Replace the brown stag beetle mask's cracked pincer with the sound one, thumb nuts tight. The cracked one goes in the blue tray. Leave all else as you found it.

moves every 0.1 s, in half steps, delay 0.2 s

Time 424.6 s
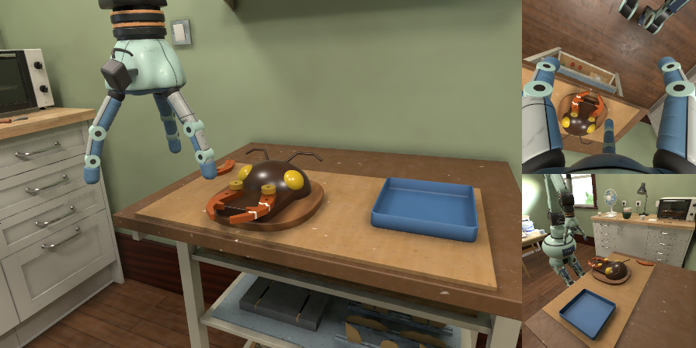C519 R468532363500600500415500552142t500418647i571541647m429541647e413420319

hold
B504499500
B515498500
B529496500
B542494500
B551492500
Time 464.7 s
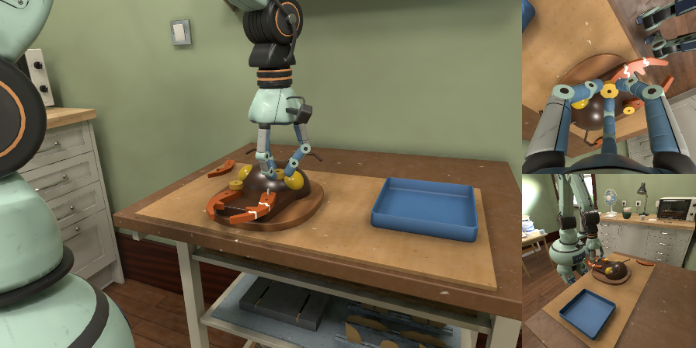C519 R509552407500600500401500514022t500482646i517510647m484510646e460427370

R532502461498608499500
R532504461498608499500
R531506462500604500500
R528516468500592500500
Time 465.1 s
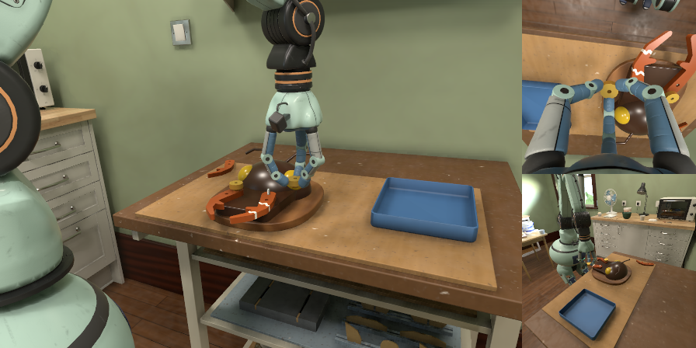C519 R516552398500600500444500583021t500482646i516510646m484509646e463428368

R522530473500574500500
R513554485498544499500
R504572493
R501572498500502500500
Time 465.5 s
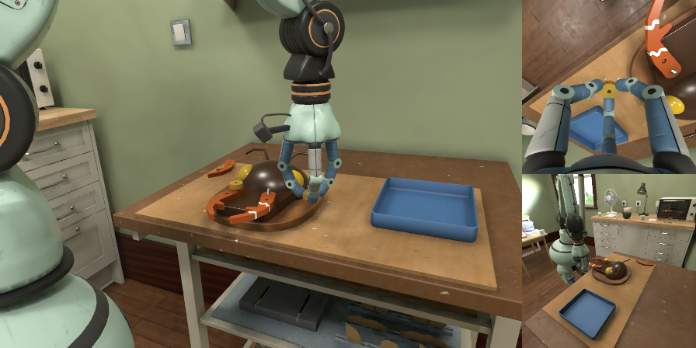C519 R521558391500600500504500600021t500482646i516510646m484509646e468430367

R500556500
R498540499
R498526499
R500514500t500513494i483489491m516492492
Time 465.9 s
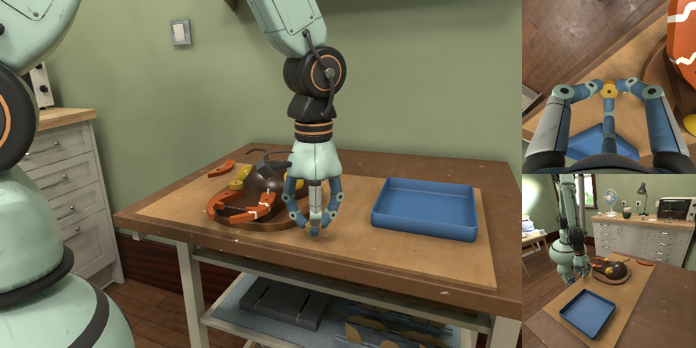C519 R522572391500600500507500600021t500482646i516510646m484509646e477437372

Rt500511495i486491492m513494493
R500500500i485491492m514493493
Ri486491492m513494493
Rt500508497i489493495m510495495
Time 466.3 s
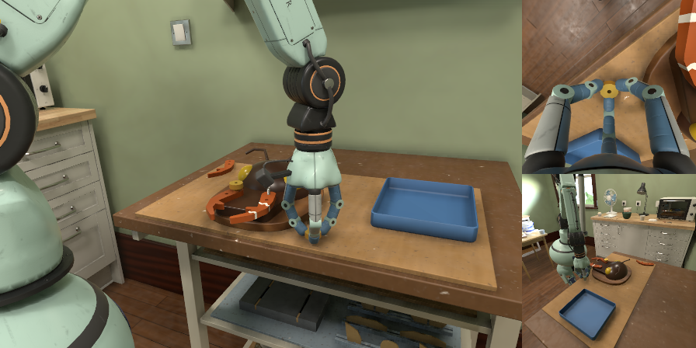C519 R521574391500600500507500600022t500482646i516510646m483510646e479438373

Rt500503499i496498499m504498499
Rt500499500i501500500m499500500
Rt500497500i503501500m498502500
Rt500495500i504502500m496503500
Rt500487500i511506500m489507500
Rt500489500m491505500
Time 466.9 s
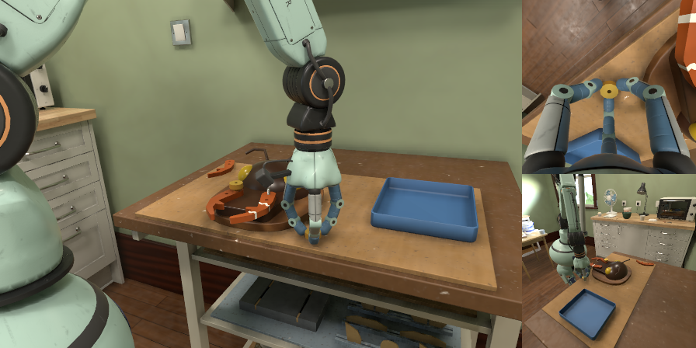C519 R521574391500600500507500600025t500480647i517511647m482510646e479438373

Rt500493500i507503500m494503500
Ri502501500
hold
R500498500
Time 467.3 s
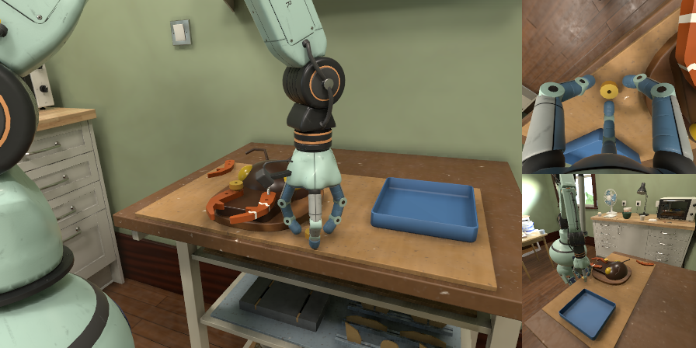C519 R521574391500600500507500600046t500468647i527516647m473516646e479438373

R500480500
R500460500
R500438500
R499426502500506500500
R491428508500526500500
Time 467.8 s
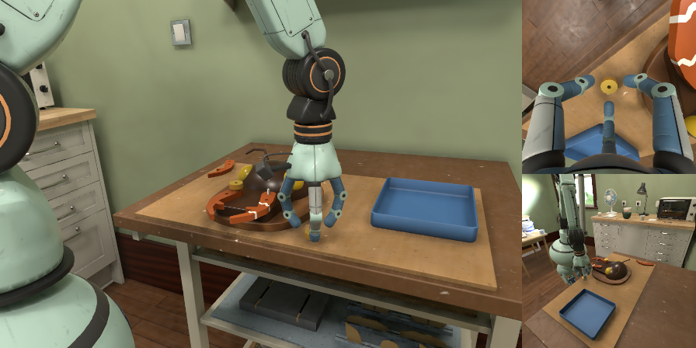C519 R521570391500600500507500600048t500468647i528516647m473516646e476436372

R482444515500550500500
R473466524499576502500
R465484529499592502500
R464494530500600500500
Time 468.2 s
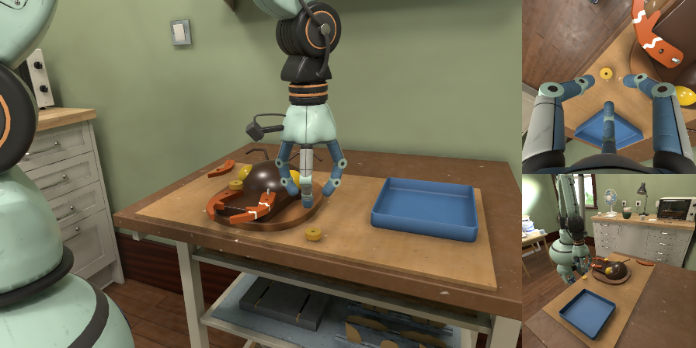C519 R519555392501600500526500596048t500468647i528516647m473516646e466429367

R464498530500602500500
R463500529502602501500
R464502528502602501500
R466504527502596501500
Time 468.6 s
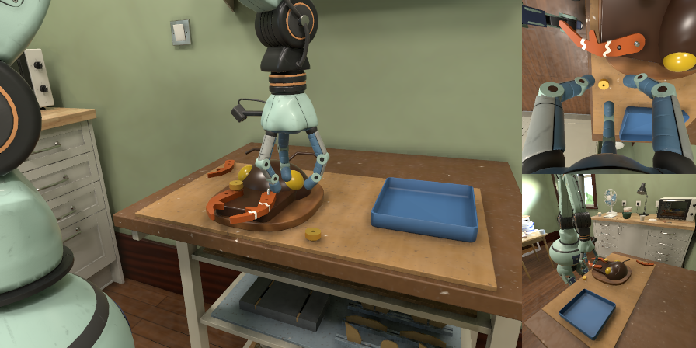C519 R512553399501600499584500554048t500468647i528516647m473516646e462427368

R470506524500582500500
R479512516500554500500
R489518507500528500500
R496514502502512501500
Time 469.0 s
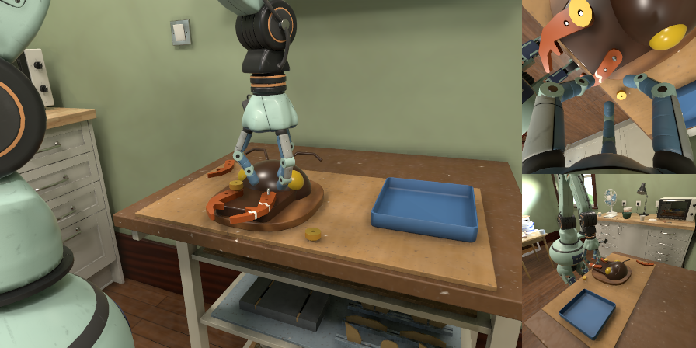C519 R504554405501600500599499486048t500468647i528516647m473516646e459427369

R500504500
hold
hold
hold
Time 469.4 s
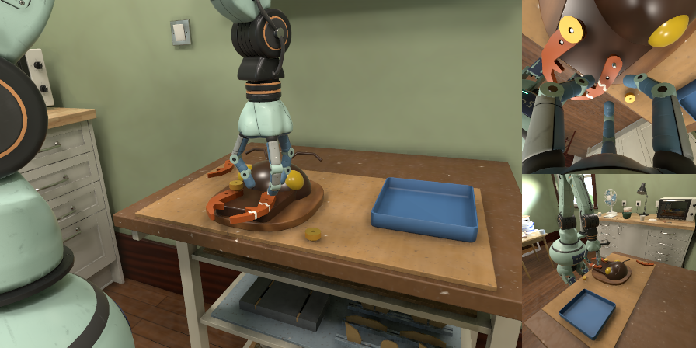C519 R503556406500600500596500473048t500468647i528516647m473516646e460428371

R500510500
R501522498
R503526499500498500500
R503526499
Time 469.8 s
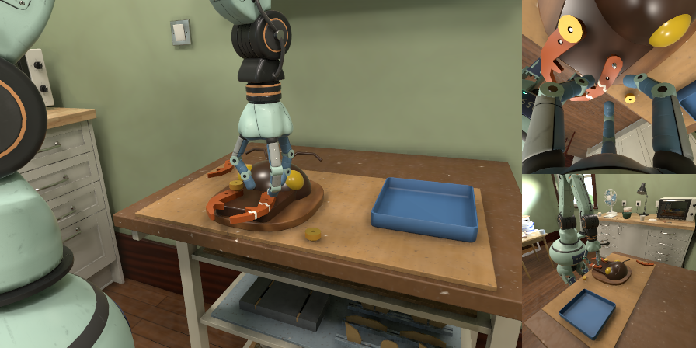C519 R503558406500600500596500474048t500468647i528516647m473516646e460428371

R500524500
R498520499
R500516500
R500512500
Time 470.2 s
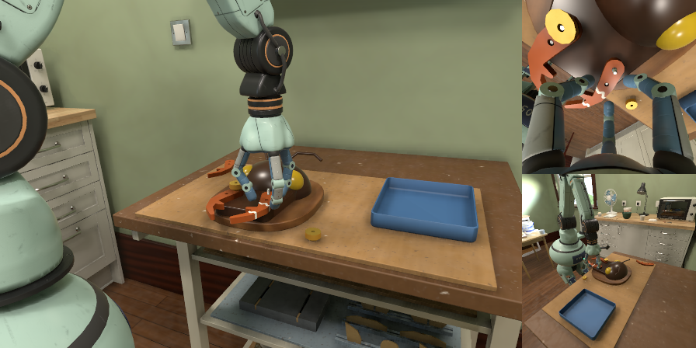C519 R503563405500600500597500474048t500468647i528516647m473516646e463430374

hold
hold
Rt500505500i496497500m504498500
hold
Rt500505500
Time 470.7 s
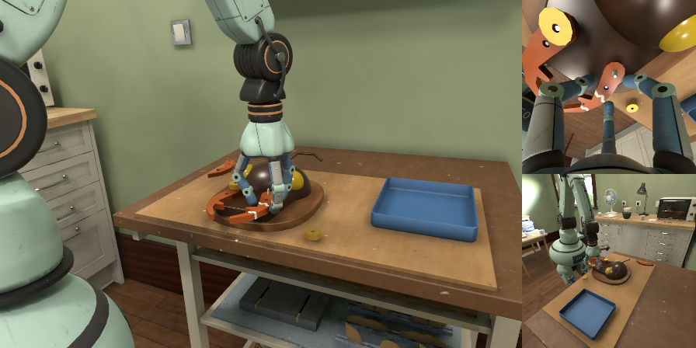C519 R503565406500600501597500474048t500468647i527516647m473516646e465431375

Rt500505500i496497500m504498500
Rt500505500i496497500m504498500
Rt500505500i496498500
Rt500503500i496497500m504498500
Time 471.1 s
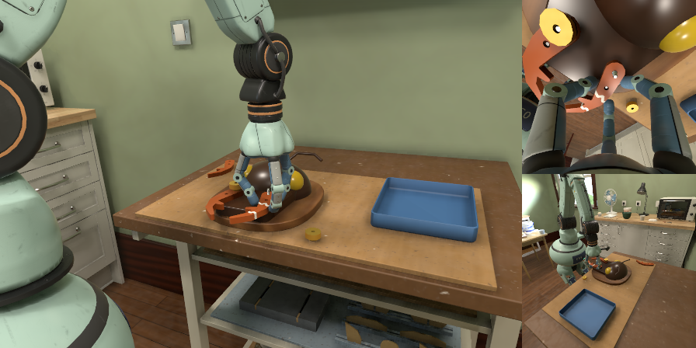C519 R503565406500600501597500474038t500473647i524514647m476514646e465431375

Rt500500499i500500499m501499500
Rt500505498i496497498m503497498
Rt500508497i492495496m506495497
Rt500511496i489493495m509494495
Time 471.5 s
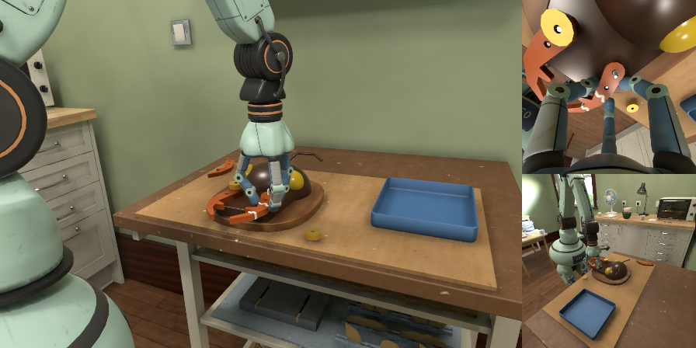C519 R503565406500600501597500474033t500475647i521513647m480512647e465431375

Ri492493496m508494496
Ri496493498m505495498
Ri500493499m501494499
hold
